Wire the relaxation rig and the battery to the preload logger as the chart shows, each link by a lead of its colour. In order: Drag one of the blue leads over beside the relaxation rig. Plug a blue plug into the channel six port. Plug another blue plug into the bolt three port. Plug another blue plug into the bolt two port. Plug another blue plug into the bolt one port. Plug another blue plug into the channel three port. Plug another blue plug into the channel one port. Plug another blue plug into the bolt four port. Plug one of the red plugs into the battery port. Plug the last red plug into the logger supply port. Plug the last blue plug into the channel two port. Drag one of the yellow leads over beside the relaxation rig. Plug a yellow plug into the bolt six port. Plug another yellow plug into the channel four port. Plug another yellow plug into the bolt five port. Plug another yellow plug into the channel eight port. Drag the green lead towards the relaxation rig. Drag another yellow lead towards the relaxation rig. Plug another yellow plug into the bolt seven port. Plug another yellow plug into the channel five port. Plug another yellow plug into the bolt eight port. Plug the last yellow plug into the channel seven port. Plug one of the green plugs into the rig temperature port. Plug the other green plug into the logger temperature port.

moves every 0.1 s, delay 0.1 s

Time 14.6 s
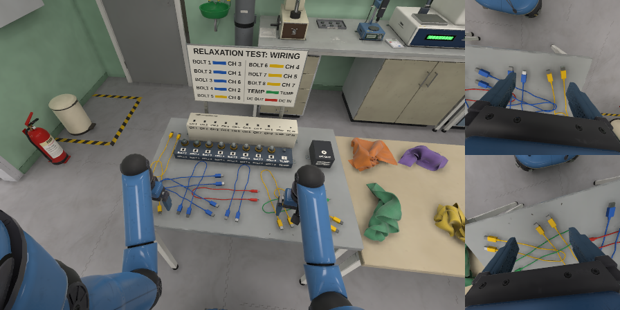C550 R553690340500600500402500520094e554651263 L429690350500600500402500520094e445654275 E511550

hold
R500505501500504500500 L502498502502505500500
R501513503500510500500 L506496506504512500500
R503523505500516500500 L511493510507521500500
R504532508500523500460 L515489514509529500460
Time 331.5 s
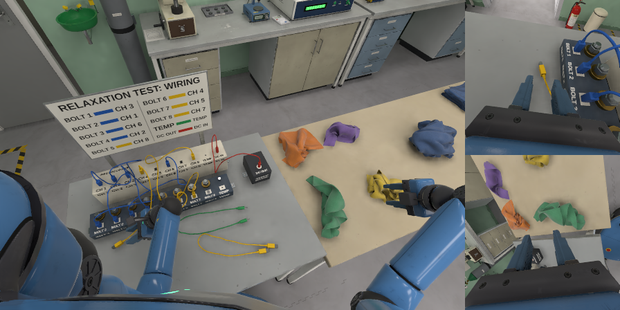C554 R622660330491586551510551415040e577650252 L404714314423561479474500597036e451655250 E515554

L500500500
hold
L498501499500500500497
L489506496500499498497
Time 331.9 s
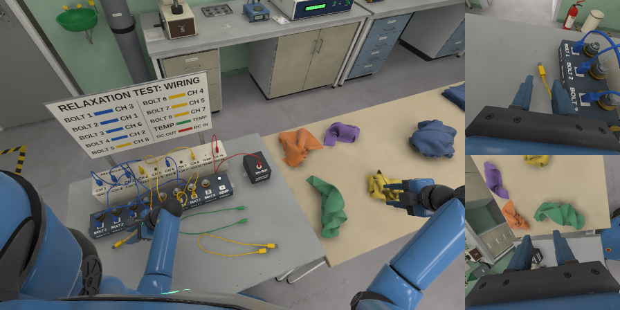C554 R622660330491586551510551415040e577650252 L403714314423560480475500597036e451655250 E515554

L479511493501499496500
L477514493501499497500
L481515494
L486513496
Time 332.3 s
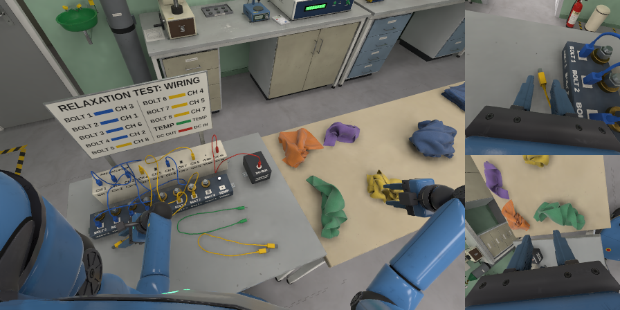C554 R622660330491586551510551415040e577650252 L395720312426564479473500596033e452655250 E515554

L490510497
L495505498
hold
L500500500
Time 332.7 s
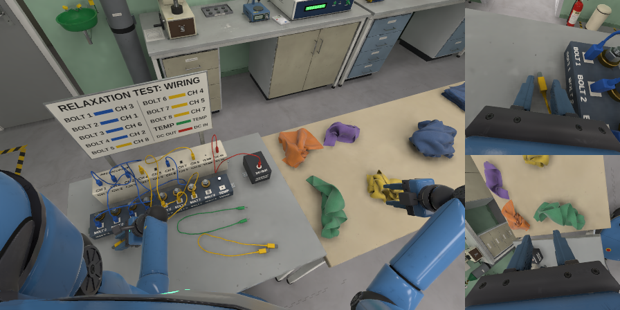C554 R622660330491586551510551415040e577650252 L391723311426563479473500596033e452655251 E515554

L500500500500500500467
hold
hold
hold
hold
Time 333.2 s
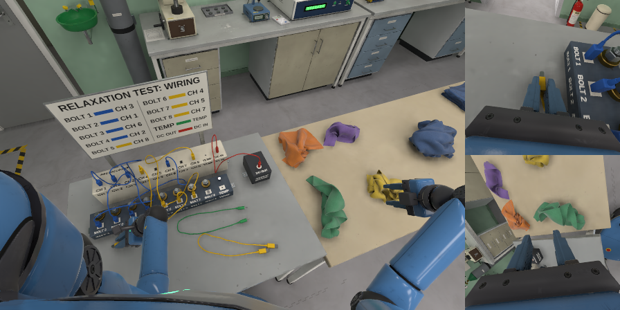C554 R622660330491586551510551415040e577650252 L391723311426563479473500596012e452655251 E515554

hold
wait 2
L500487500
L500472501501500500500
L503459505506495498500
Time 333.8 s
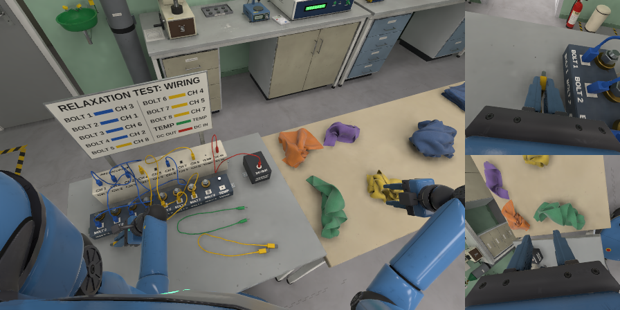C554 R622660330491586551510551415040e577650252 L391719311426564480474500596012e453655250 E515554

L507449512512488497500
L511447519516484496500
L513449525520483495500
L513451531523482495500
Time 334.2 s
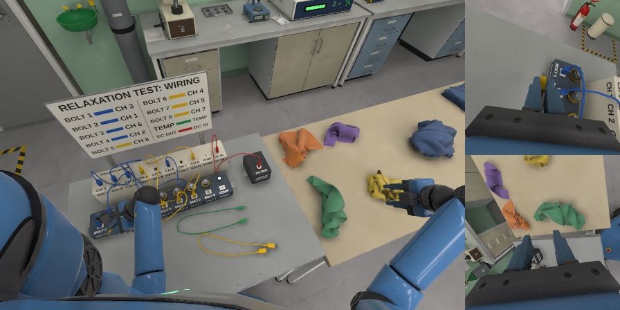C553 R622660331491586551510551415040e577650253 L395697317433572481456483588012e452655250 E515554

L514453534524481494500
L516457537525481492500
L517462541527482491500
L518470545528482490500
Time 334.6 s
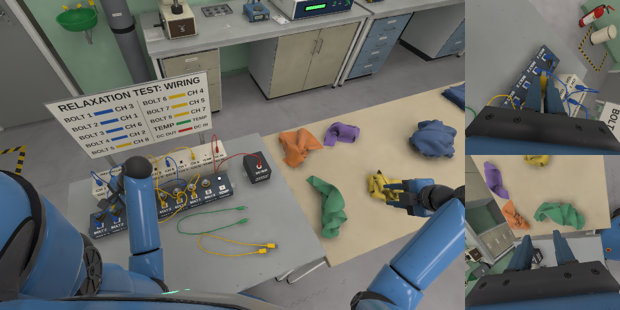C554 R622660330491586551510551415040e577650252 L402678332445583493432460561012e450655261 E515554

L518477547528482488500
L518483548528483486500
L518487549528483485500
L518494548527482484500
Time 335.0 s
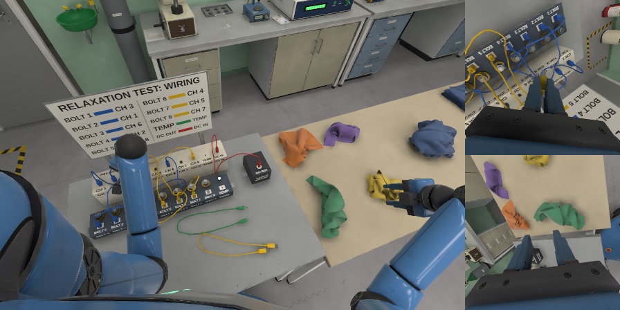C554 R622660330491586551510551415040e577650252 L410668353460590517412457521012e447654273 E515554

L517504546526482483500
L515519540525482482500
L513532534523482481500
L510538525518484483500
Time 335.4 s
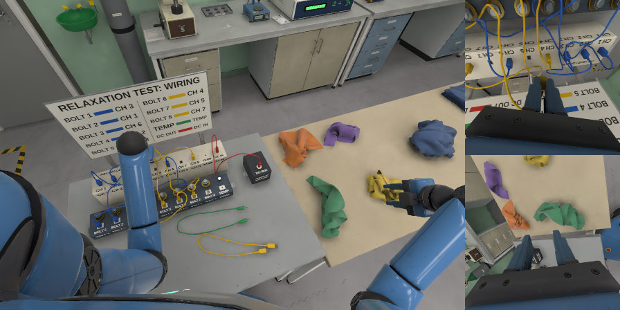C554 R622660330491586551510551415040e577650252 L417673372475587542403481482012e447653276 E515554

L506538516513488487500
L503532507507494493500
L501524501
L500513499
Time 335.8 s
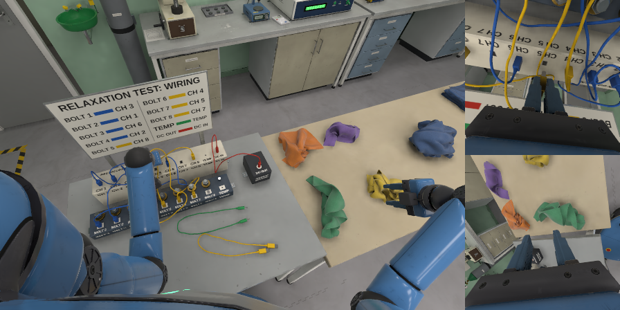C554 R622660330491586551510551415040e577650252 L420687379482583552406501467012e448654272 E515554

hold
L500501499
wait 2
L500502500
L501505500
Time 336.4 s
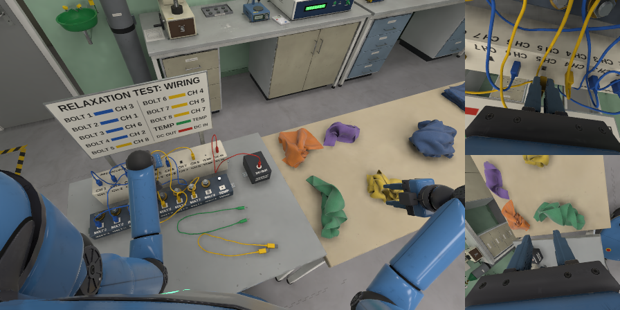C554 R622660330491586551510551415040e577650252 L420690379482583552406501467012e448654271 E515554

L501506500500500501500
L500505500
L500505499
L500505499
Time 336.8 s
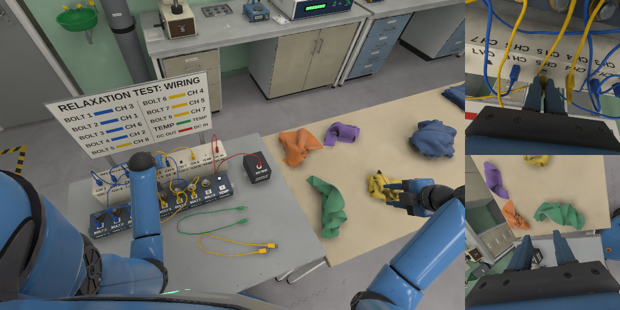C554 R622660330491586551510551415040e577650252 L420692379481583552406500467012e448654270 E515554

L500507500
L499507501
L499508500
L500508500
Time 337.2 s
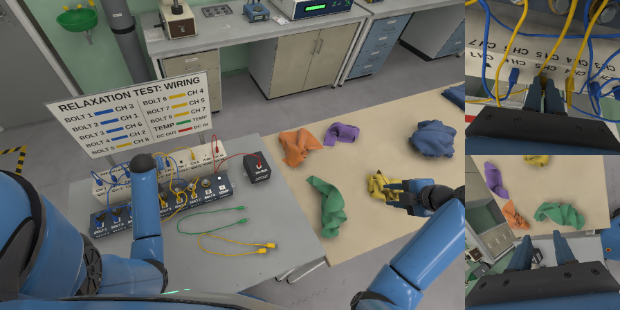C553 R622660331491586551510552415040e577650253 L420694379481583553406500467012e448654271 E515554

L500510500
L500512500
L500513500
L500512500
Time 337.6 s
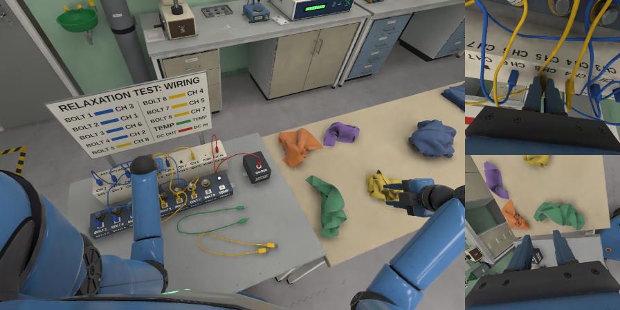C553 R622660331491586551510552415040e576650253 L420695379481582554406500467012e448654270 E515554

hold
L500509500497500499500
L499507500
L499504501
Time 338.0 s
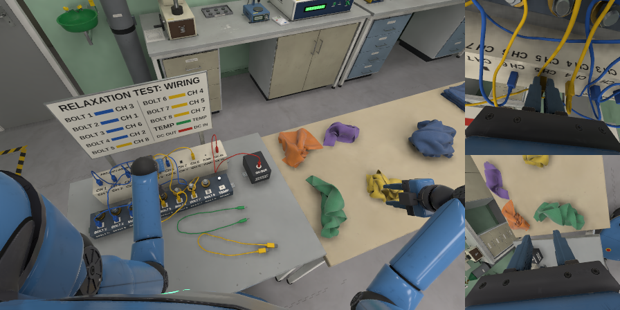C553 R622661331491586551510552415040e576650253 L420696379481582554406500467012e448654270 E515554

L499502501
L499500501
hold
hold
